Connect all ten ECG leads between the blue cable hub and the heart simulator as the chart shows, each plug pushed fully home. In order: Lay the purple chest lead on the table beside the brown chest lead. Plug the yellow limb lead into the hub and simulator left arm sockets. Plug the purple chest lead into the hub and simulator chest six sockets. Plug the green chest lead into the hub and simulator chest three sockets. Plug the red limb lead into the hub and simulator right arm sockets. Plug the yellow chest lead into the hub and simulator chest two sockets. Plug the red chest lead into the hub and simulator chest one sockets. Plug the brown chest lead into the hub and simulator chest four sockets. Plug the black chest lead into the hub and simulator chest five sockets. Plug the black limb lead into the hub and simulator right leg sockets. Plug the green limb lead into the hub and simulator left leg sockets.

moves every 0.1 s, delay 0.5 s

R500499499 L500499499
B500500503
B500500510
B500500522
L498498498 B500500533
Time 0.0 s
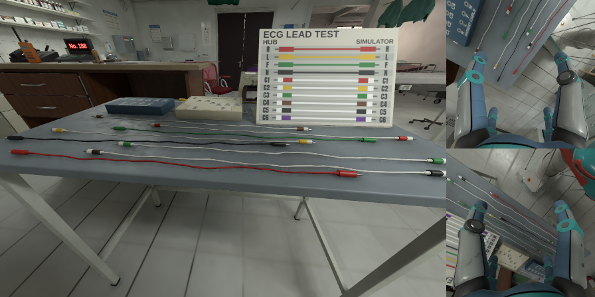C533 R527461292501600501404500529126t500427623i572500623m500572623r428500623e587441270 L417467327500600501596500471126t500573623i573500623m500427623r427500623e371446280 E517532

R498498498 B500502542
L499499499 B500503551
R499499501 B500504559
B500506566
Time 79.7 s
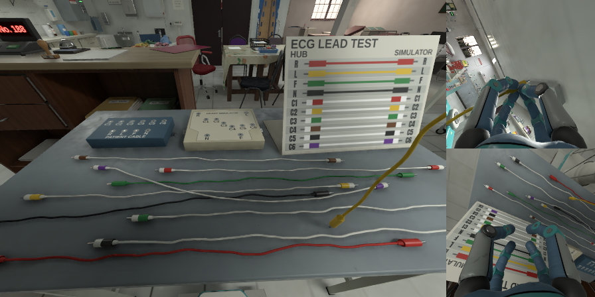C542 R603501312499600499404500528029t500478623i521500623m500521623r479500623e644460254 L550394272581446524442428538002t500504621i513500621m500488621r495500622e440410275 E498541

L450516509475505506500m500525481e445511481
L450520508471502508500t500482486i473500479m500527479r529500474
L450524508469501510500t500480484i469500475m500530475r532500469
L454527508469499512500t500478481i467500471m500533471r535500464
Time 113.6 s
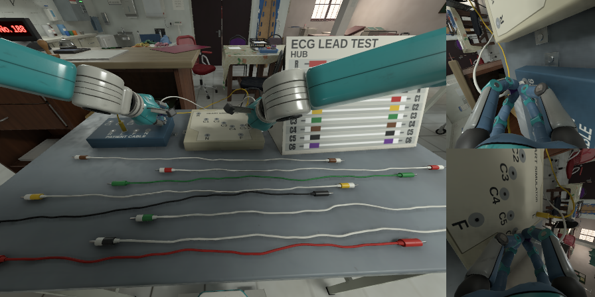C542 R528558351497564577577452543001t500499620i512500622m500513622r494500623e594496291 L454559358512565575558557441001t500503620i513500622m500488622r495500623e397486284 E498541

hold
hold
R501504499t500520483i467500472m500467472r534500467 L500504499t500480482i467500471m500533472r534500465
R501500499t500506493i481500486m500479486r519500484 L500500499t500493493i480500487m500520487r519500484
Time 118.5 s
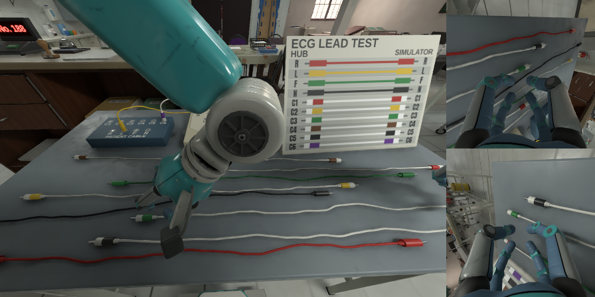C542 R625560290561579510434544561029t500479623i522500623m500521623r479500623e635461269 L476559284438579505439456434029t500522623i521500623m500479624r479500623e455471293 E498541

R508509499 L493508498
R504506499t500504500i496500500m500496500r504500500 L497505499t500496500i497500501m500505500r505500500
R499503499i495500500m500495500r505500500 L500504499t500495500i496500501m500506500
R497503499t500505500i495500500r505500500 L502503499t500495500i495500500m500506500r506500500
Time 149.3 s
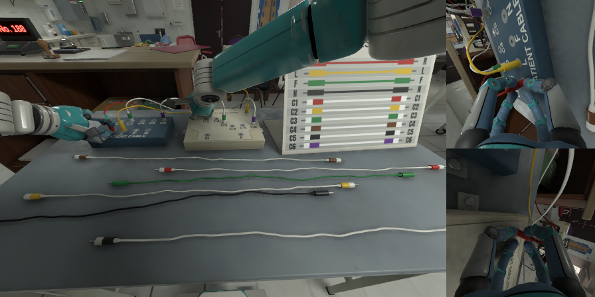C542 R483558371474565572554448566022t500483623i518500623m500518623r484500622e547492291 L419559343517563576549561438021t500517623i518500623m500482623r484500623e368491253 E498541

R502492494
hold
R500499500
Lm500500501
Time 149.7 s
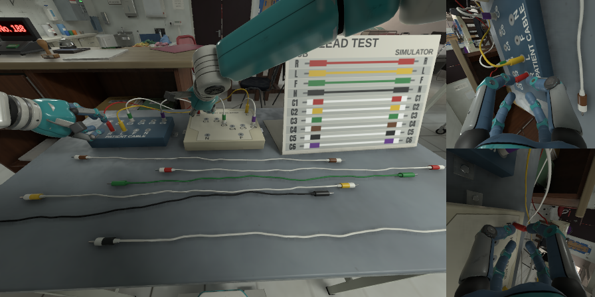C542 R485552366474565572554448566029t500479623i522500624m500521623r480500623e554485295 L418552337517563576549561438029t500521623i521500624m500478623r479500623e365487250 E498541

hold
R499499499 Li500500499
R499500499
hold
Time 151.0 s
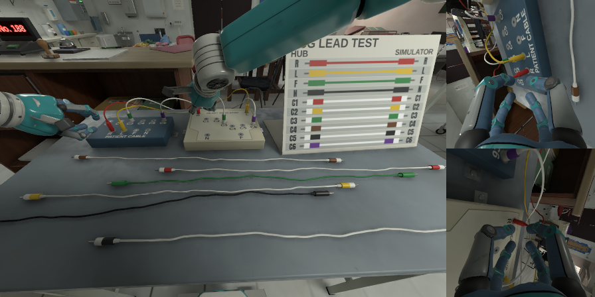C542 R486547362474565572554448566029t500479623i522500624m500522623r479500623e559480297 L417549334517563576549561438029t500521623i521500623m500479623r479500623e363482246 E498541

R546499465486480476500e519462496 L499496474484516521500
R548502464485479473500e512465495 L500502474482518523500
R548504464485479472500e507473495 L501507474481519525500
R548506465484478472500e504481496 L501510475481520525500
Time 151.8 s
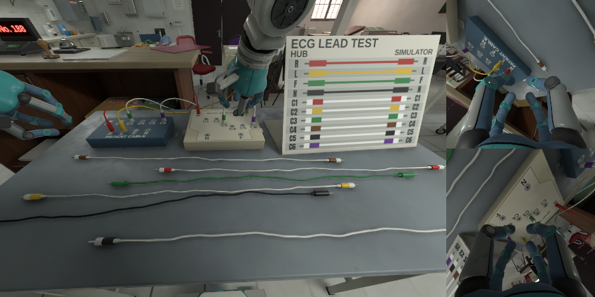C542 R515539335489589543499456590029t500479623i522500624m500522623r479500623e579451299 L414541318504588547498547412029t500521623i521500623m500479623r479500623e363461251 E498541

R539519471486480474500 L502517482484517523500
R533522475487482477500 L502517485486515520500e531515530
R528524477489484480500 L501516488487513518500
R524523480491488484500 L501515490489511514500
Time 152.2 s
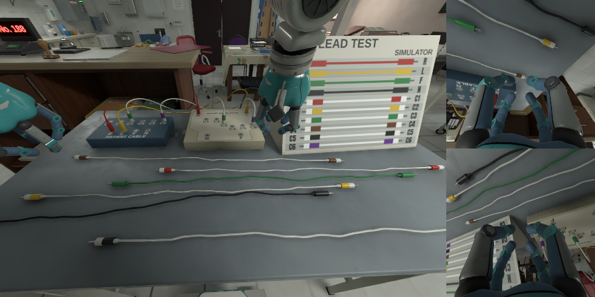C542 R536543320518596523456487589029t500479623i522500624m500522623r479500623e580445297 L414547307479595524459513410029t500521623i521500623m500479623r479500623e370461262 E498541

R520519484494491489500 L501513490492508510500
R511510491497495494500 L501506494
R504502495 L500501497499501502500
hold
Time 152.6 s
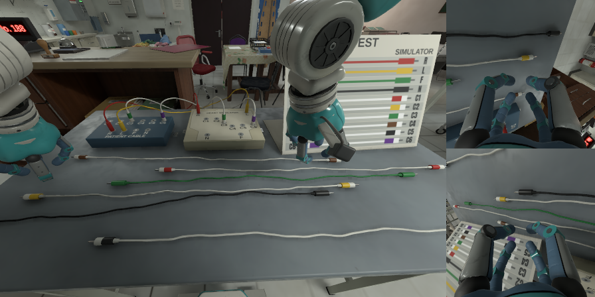C542 R553552307547587513434525571029t500479623i522500624m500522623r479500623e574450299 L414554299451587510439475425029t500521623i521500623m500479623r479500623e382467276 E498541

L500498499
hold
hold
R500498500
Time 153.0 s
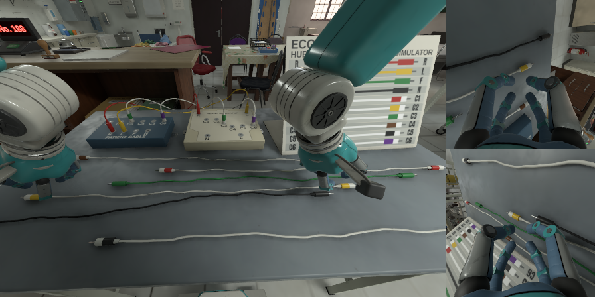C542 R562560301560579512431544558029t500479623i522500624m500522623r479500623e569458300 L414560296439579507436457436029t500521623i521500623m500479623r479500623e390473281 E498541

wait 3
L491509499500498500500t500495500i496500500m500506500r505500500
L483518498500497500500
L483518497t500495499i496500500m500506499
R502499499 L489512498t500497500i496500500r504500500
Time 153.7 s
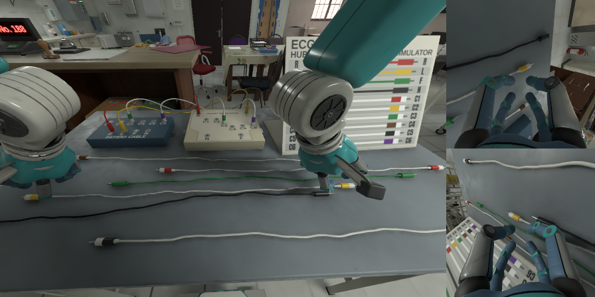C542 R562560301561579512431544558029t500479623i522500624m500522623r479500623e569458300 L413560296439579507436456436029t500521623i521500623m500479623r479500623e390473282 E498541

R514502500500501500500e519506501 L494507498t500497499i496500499m500505498r504500499
R525507500500503500500e531510501 L496503498t500495498i493500497m500508497r507500497
R526509499500503500500e530514500 L496499499t500498499i497500498m500504498r504500498
R520509500500503500500e525513499 L494497498t500503500i502500500m500497500r497500500
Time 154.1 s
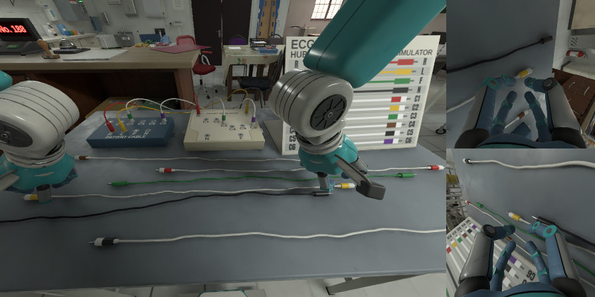C542 R562560301561579512431544558029t500479623i522500624m500522623r479500623e569458300 L409565295438579505438456435021t500517623i519500623m500483624r482500623e389475280 E498541

R515510500 L491497497t500509501i508500502m500489502r491500502
R512510499 L489497497t500508501i508500502r491500502
R508508499e507509499 L490498498
R503505499t500504500i495500499m500496500r503500500e507509499 L493500497t500496501i497500501m500503501r504500501
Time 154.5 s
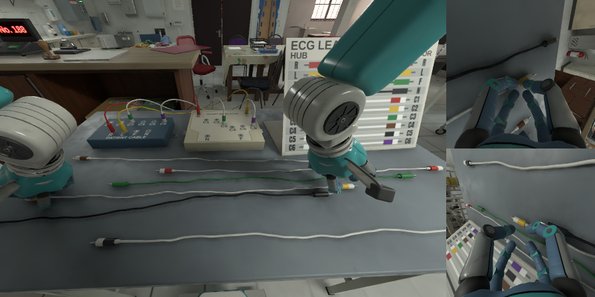C542 R569563301561579510433544560029t500479623i522500624m500522623r479500623e576461300 L406569295438579505438456435010t500513622i513500621m500489621r488500622e387478279 E498541

R500503499t500505500i494500499r504500500e504508499 L497502498t500495500i496500500m500504500r505500500e500499500
R498503499i495500500m500496500 L502503499t500495500i495500500m500505500r506500500
R498503499t500505500i496500500m500497501r504500500 Lt500494500i495500500m500505500r506500499
Rt500505500i502500500m500502501r504500500 Li501500500m500499500r506500500
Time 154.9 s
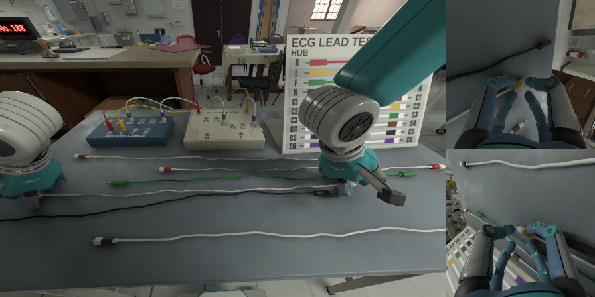C542 R575567301561579509434544561029t500479623i522500624m500522623r479500623e583465299 L402567294439579505438456435026t500520623i519500623m500481623r481500623e384476277 E498541

Ri503500501r504500500 L500501499t500495500r505500500
R500502499t500505500r504500500 Lt500495500i502500500m500498500r505500500
Rt500505500r504500500 Lt500495500r506500500
Rt500505500r504500500 L501501499t500495500r506500500
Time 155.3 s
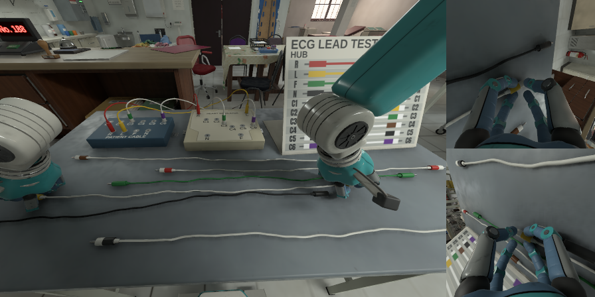C542 R575569301561579509434544561019t500484623i515500622m500516622r483500623e585469299 L401569294438579506438456435017t500516623i515500623m500485623r485500623e384476277 E498541

Rt500505500r505500500 L501502499t500499500r506500500
R500503499t500500499r505500500 Lt500488493i485500493m500515493r516500489
Rt500499499r505500500 Lt500478483i471500480m500529480r530500473
Rr506500500 Lt500471475i462500467m500537467r537500458
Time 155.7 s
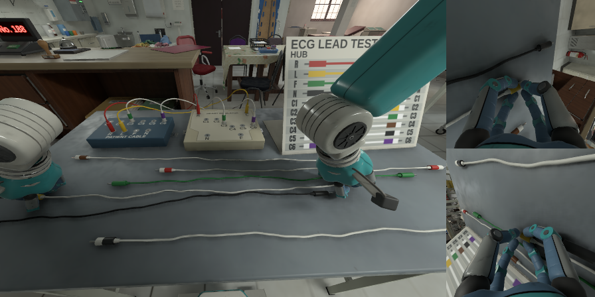C542 R575569301561579509434544561012t500489623i515500622m500515622r487500623e585469299 L401569294438579506438456435011t500509623i515500622m500485622r491500624e384476277 E498541

Rt500501500i502500501m500503501r503500499 Lt500474478i465500470m500533471r535500463
Rt500512493i486500493m500486493r517500488 L501503498i465500468m500533469r534500463
Rt500523484i472500480m500472481r531500472 Lt500476479i464500468m500534469r535500463
Rt500528476i464500468m500464469r537500459
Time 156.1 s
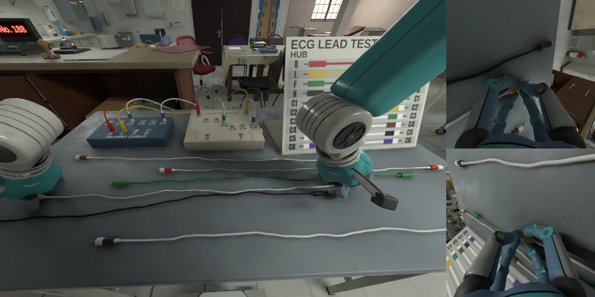C542 R575569301561579509434544561010t500492623i515500622m500515622r491500624e585469299 L401569294438578506438456434006t500506623i514500622m500487622r494500624e384477277 E498541

Ri465500469m500466471r537500461
R500504499500500501500t500525479i466500470r536500463
hold
hold
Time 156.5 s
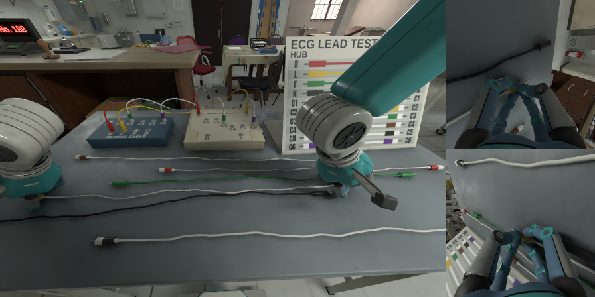C542 R575569301561579509434544561007t500493622i514500621m500514621r493500623e585469299 L401569294438578506439456434001t500504621i513500622m500489621r496500622e385477278 E498541

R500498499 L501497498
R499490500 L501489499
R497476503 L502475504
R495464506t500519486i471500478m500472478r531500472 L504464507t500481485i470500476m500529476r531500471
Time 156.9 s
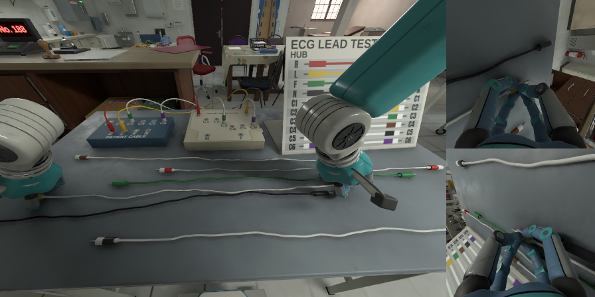C542 R575569301562578509435544562003t500496620i513500621m500512621r495500622e585469299 L401569294438578506439456434001t500503621i513500622m500489621r495500622e385477278 E498541

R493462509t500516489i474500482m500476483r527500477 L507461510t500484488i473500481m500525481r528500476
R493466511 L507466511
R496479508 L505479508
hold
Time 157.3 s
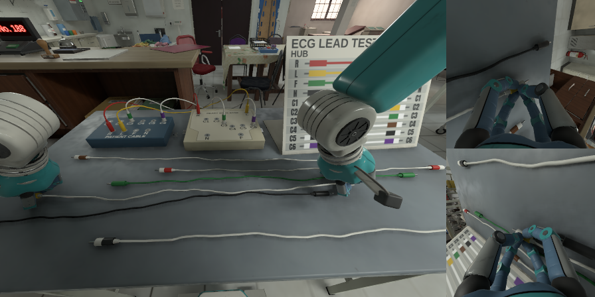C542 R575567301561579509434544561002t500497620i513500621m500512621r495500622e585468299 L402566294438579505438456435001t500503620i513500622m500488621r495500622e384475277 E498541

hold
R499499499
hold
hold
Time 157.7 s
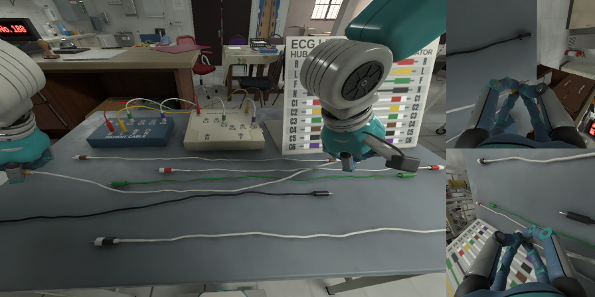C542 R572552305561579509434543561002t500496620i513500621m500512621r495500622e587457298 L404552298439579506438456435001t500503620i513500622m500488621r495500622e383466277 E498541

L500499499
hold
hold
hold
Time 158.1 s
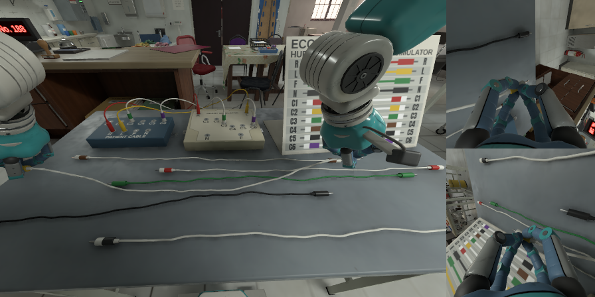C542 R572552306561579509434544561002t500497620i513500621m500512621r495500622e587455298 L405551299438579505438456435001t500503620i513500622m500488621r495500622e383465277 E498541

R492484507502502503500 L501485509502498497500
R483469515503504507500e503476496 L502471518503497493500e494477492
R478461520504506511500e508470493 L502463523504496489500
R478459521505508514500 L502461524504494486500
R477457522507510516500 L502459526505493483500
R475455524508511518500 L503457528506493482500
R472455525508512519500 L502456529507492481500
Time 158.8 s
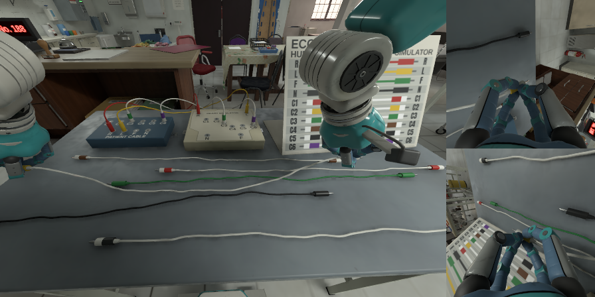C542 R570550307560580509434542562002t500496620i513500621m500512621r495500622e587454298 L405549300440580505438458434001t500503620i513500622m500488621r495500622e382464276 E498541

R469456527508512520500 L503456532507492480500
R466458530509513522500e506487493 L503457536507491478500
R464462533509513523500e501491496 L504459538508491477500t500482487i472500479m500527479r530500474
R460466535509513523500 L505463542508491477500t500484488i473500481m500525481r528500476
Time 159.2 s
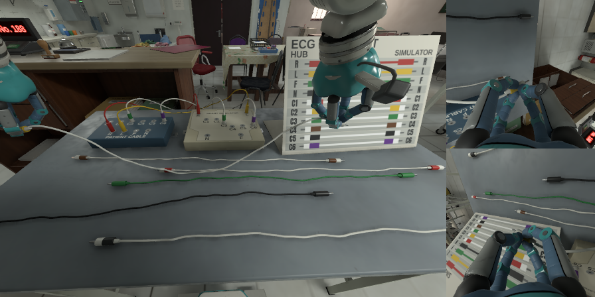C542 R560533316544589510435524573002t500496620i513500621m500512621r495500622e592442294 L406534311457590506437475427001t500503620i513500622m500488621r495500622e377453270 E498541

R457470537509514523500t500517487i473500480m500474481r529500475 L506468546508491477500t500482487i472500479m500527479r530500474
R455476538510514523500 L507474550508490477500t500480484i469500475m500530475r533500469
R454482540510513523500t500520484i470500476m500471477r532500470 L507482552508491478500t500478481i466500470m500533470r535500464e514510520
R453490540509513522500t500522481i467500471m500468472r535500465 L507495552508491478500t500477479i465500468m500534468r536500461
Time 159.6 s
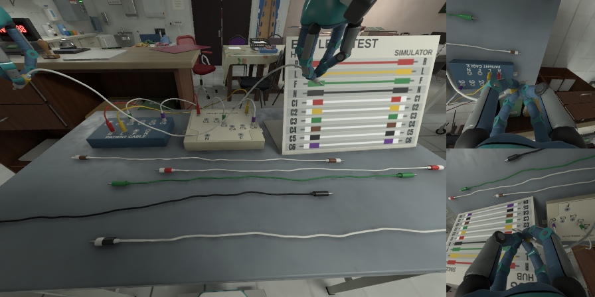C542 R546515328518597516447496585002t500497620i513500621m500512621r495500622e597435290 L409516325484598511443500418001t500503620i513500622m500488621r495500622e373447264 E498541

R453496541509513522500t500523480i466500469m500467470r536500463e473517511 L507507551508491478500r536500462
R456509539509512521500e472522511 L503527540507491480500t500477480
R462523537509511519500 L501541528507492481500
R476540528508511518500 L499549515506492483500
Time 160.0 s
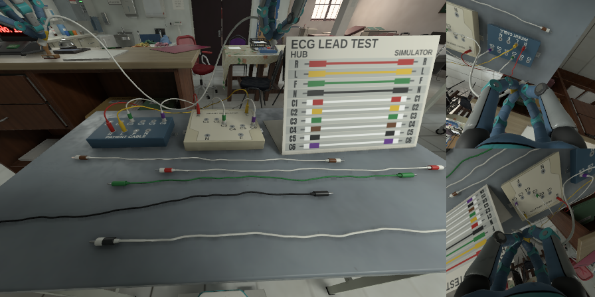C542 R528503345489595529471469591002t500497620i513500621m500512621r495500622e593436292 L413502346516596522460527412001t500503620i513500622m500488621r495500622e375449267 E498541

R490551517507510516500 L499551503506493484500
R499556504506508514500 L500546488505494486500
R500554491505506511500t500522481 L500538475504495489500t500481485i470500476m500529476r531500471e478526474
R500544475503503506500t500520483i468500473m500469474r534500467 L499530468t500484488i473500481m500525481r528500476
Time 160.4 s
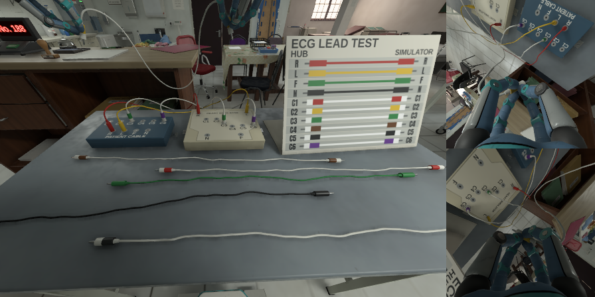C542 R507501363467583545501453588002t500497620i513500621m500512621r495500622e582443296 L417505367542584535483545412001t500503620i513500622m500488621r495500622e383459276 E498541

R500535467t500515488i474500481m500475482r528500476 L500528468
R502532475501501501500t500515489i475500482r528500477 L501529478
R501536486e501532496 L501533489
R500536494e495529496 L501533496
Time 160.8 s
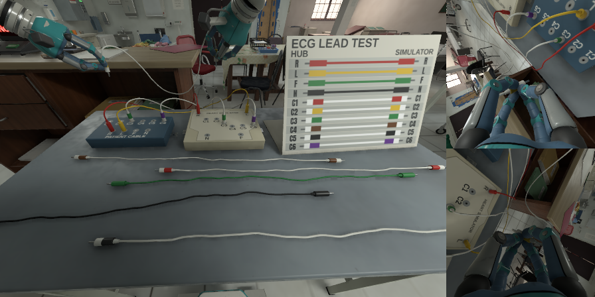C542 R501521373457569558526448581002t500497620i513500621m500512621r495500622e578460299 L417526370557569546504553415001t500503620i513500622m500488621r495500622e381477273 E498541

R500531498e494524496 L500528498
R500518498 L500515499m500526481
Rt500518486i471500478m500472478r531500472
Rt500520483i468500473m500469474r534500467
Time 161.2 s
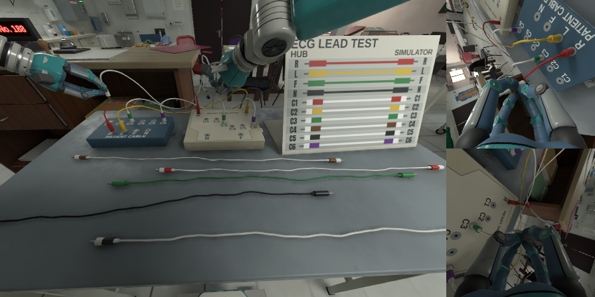C542 R501538363455564562531447579002t500497620i513500621m500512621r495500622e584476299 L417540359559565549509555417001t500503620i513500622m500488621r495500622e373483264 E498541

Rt500523480i466500469m500467470r536500462
hold
Rt500522481
R501499498500499500500r536500463 L500499498501500500500
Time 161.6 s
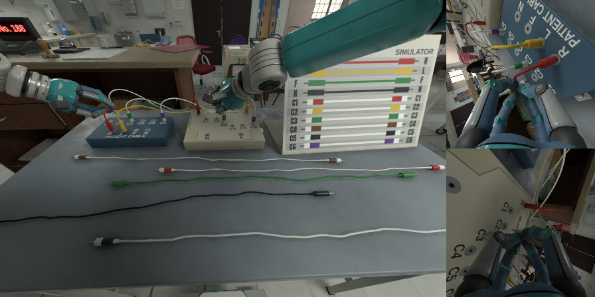C542 R501551361455564562532447579002t500497620i513500621m500512621r495500622e582485297 L417552358559565548509554416001t500503620i513500622m500488621r495500622e376491264 E498541

R501502497500496498500 L500504496502500500500
R501505496500494497500 L500508493502500501500
R500506495500492496500 L501508496
R500506495500492496500 L501504501
R501504499t500520483i468500473m500469474r534500467 L501502503
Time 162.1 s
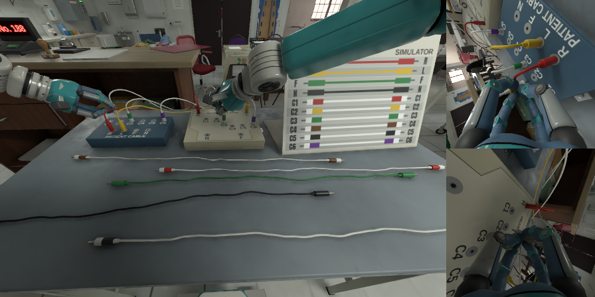C542 R501551361454564562531447579002t500497620i513500621m500512621r495500622e582485297 L417552358559565548509554417001t500503620i513500622m500488622r495500622e376491264 E498541

R501503502t500516487i473500479m500474480r529500474 L501502503
R500502503t500519485i470500476m500471477r532500470 L500502502
R500501503500500500500t500515489i474500482m500475482r528500477 L500502500
R500502502 L500503498
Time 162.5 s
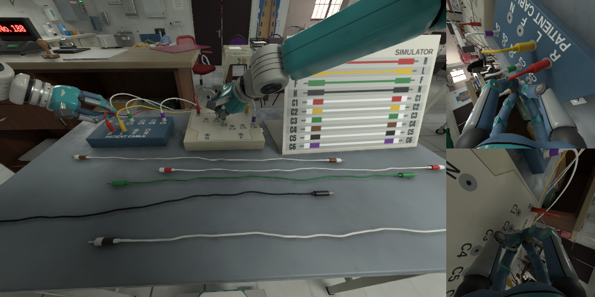C542 R501554360452567557521446581002t500497620i513500621m500512621r495500622e581483297 L417555357558564550508556418001t500503620i513500622m500488622r495500622e376493263 E498541

R500503500t500517487i473500479m500474480r530500474 L500504497t500482487i472500479m500527479r530500474
R500505499t500519485i469500476m500470476r533500470 L500503498
R500507499t500521482i467500471m500468472r535500465 Lt500480484i469500474m500531474r533500469
Rt500522481i466500469m500466470r536500463 Lt500478481i466500470m500534470r536500464
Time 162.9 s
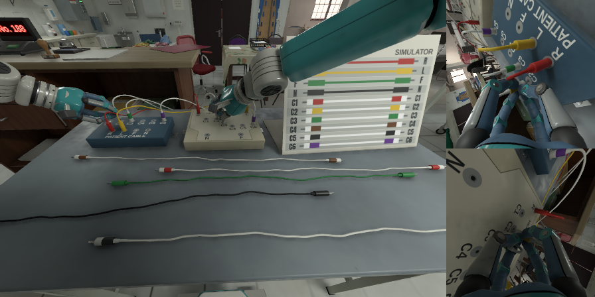C542 R501556361451567556518446582002t500497620i513500621m500512621r495500622e580483298 L417556358558564550508556418001t500503620i513500622m500488622r495500622e377494264 E498541

Lt500477480i465500468m500535468r537500462
hold
hold
R500500499 L499504499
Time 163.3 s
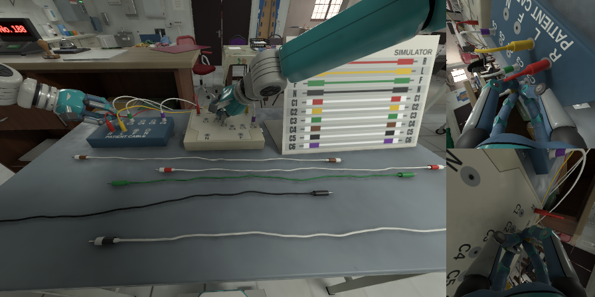C542 R501556361451567556518445582002t500497620i513500621m500512621r494500622e579483298 L417557358558564550508557418001t500503620i513500622m500488622r494500623e378496265 E498541

R500493499 L499507499
R500489500 L499509498
R500488500t500520484i468500473m500469474r534500467 L499510497
R500493499t500515489i474500481m500475482r528500476 L499509498
L499509498
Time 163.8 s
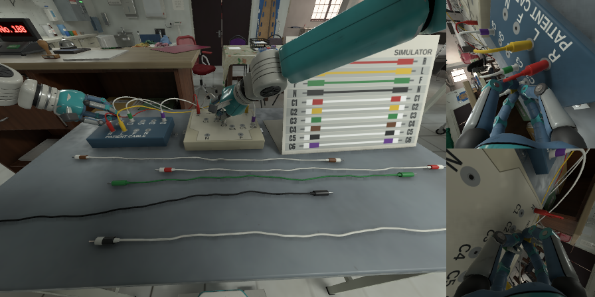C542 R501556361451567556519445582002t500497620i513500621m500512621r495500622e579484298 L417558358558564550508557418001t500502620i513500622m500488622r495500622e378496265 E498541

Lt500477480
hold
hold
hold
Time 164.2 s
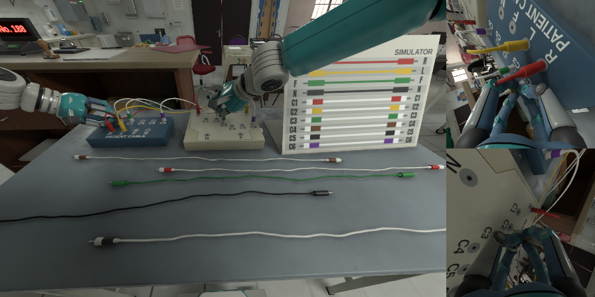C542 R501553361451567556518446582001t500498619i513500621m500512621r495500622e580481298 L417559358559563550509557418001t500502620i513500622m500488622r495500622e379498264 E498541

hold
R499499501
hold
R499499501
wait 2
R499502499
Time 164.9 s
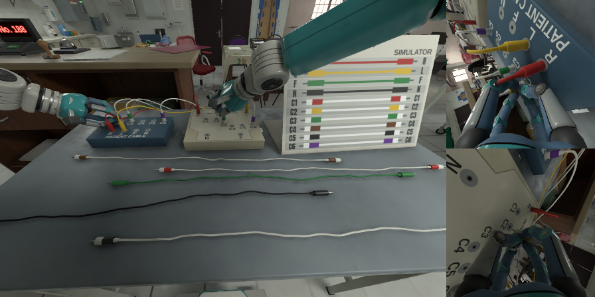C542 R501553361451567556518446582002t500498620i513500621m500512621r494500622e580481299 L417560358559563551509557419001t500502620i513500622m500488622r495500622e379498265 E498541

R499505498499500501500
R499506500
R499504503
R499503504
R499503505
R499503503
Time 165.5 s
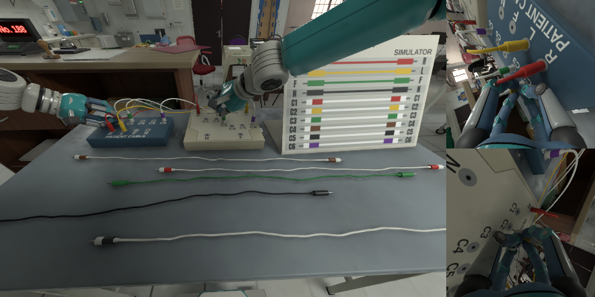C542 R501553361451567556518446582002t500498619i513500621m500512621r494500622e580481298 L417560358559563551509557419001t500502620i513500622m500488622r495500622e379498265 E498541

R500503501
R500504500t500516488i473500480m500474480r530500474
R500505500t500519485i470500475m500470476r533500469
Rt500521482i467500471m500468472r535500465
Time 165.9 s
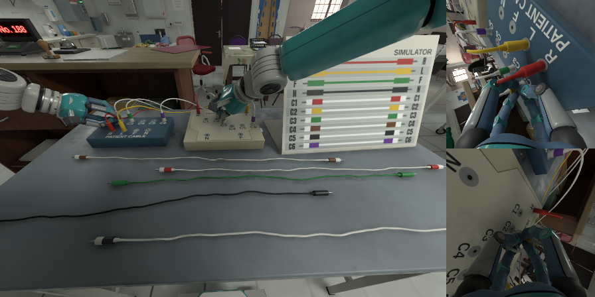C542 R501556362451567555519446582002t500498620i513500621m500512621r494500622e579483298 L417560358559563551509557419001t500502620i513500622m500488622r495500622e379498265 E498541

Rt500522481i466500469m500466470r536500462
hold
hold
R500505500e497500500
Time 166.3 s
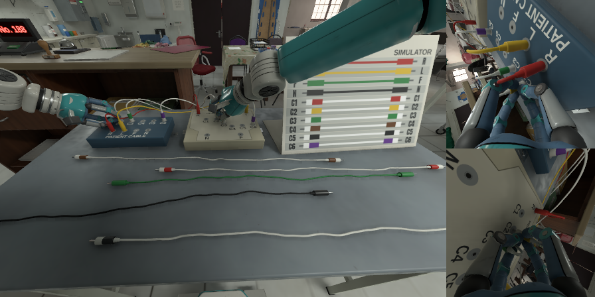C542 R500557362451567555519446582002t500497620i513500621m500512621r494500622e578484298 L417560358559563551509557419001t500502620i513500622m500488622r495500622e379498265 E498541

R500508500e495503500
R500510500e497506498
R500512500r536500463
R500512500
